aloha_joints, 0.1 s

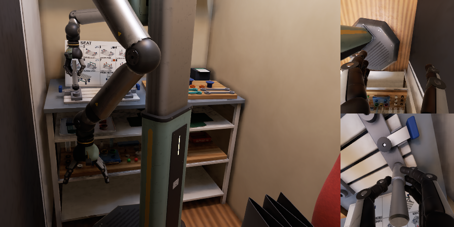R joints 60 18 -59 48 -84 -34 82, 621 -185 918, 0 0 -100, 88 47 -1, 26, tips 0 -20 144, 23 15 145, 0 23 147, -23 15 145. L joints -49 2 0 97 0 -48 -131, 75 251 671, 0 2 -100, 66 75 1, 126, tips 0 76 145, 23 -74 147, 0 -74 147, -23 -74 147. Torso joints 904. Base. Camera -646 889 1301, 47 -81 -35, -85 -52 6
[-0.856, 0.027, 0.003, 1.692, 0.004, -0.838, -2.281, 1.00, 0.000, 0.076, 0.145, 0.023, -0.074, 0.147, 0.000, -0.074, 0.147, -0.023, -0.074, 0.147, 1.042, 0.306, -1.037, 0.832, -1.458, -0.602, 1.435, 0.21, 0.000, -0.020, 0.144, 0.023, 0.015, 0.145, 0.000, 0.023, 0.147, -0.023, 0.015, 0.145, 0.904, 0.000, 0.000, 0.000]

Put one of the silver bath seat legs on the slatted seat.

[-0.856, 0.027, 0.003, 1.691, 0.004, -0.837, -2.281, 1.00, 0.000, 0.076, 0.145, 0.023, -0.074, 0.147, 0.000, -0.074, 0.147, -0.023, -0.074, 0.147, 1.019, 0.290, -0.978, 0.823, -1.473, -0.661, 1.920, 0.09, 0.000, -0.013, 0.142, 0.023, 0.016, 0.145, 0.000, 0.011, 0.144, -0.023, 0.015, 0.145, 0.904, 0.000, 0.000, 0.000]
